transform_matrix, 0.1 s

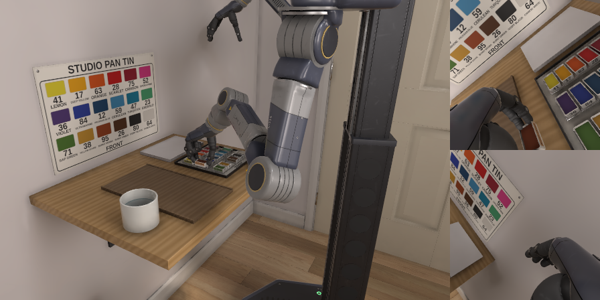R 366 -383 409, 0 0 -100, 100 0 0, 96, tips 15 -12 123, 21 106 124, 4 106 125, -13 107 122, -28 104 102. L 367 13 67, 2 0 -100, -94 33 -2, 34, tips 15 -22 124, 24 -71 125, 7 -72 125, -10 -42 56, -22 -42 51. Base. Camera 117 965 495, 17 -91 -37, -98 -18 0
right matrix: 0.000 1.000 -0.003 0.366 1.000 0.000 0.001 -0.383 0.001 -0.003 -1.000 0.409; gripper: 0.096; thumb: 0.015 -0.012 0.123; index: 0.021 0.106 0.124; middle: 0.004 0.106 0.125; ring: -0.013 0.107 0.122; little: -0.028 0.104 0.102
left matrix: -0.331 -0.943 0.018 0.367 -0.943 0.331 -0.002 0.013 -0.004 -0.018 -1.000 0.067; gripper: 0.034; thumb: 0.015 -0.022 0.124; index: 0.024 -0.071 0.125; middle: 0.007 -0.072 0.125; ring: -0.010 -0.042 0.056; little: -0.022 -0.042 0.051
base: 0.000 0.000 0.000

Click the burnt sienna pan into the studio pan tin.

right matrix: 0.000 1.000 -0.002 0.366 1.000 0.000 0.001 -0.383 0.001 -0.002 -1.000 0.409
left matrix: -0.340 -0.940 0.017 0.343 -0.941 0.340 -0.001 -0.027 -0.005 -0.016 -1.000 0.067; gripper: 0.019; thumb: 0.017 -0.050 0.115; index: 0.022 -0.057 0.121; middle: 0.006 -0.058 0.120
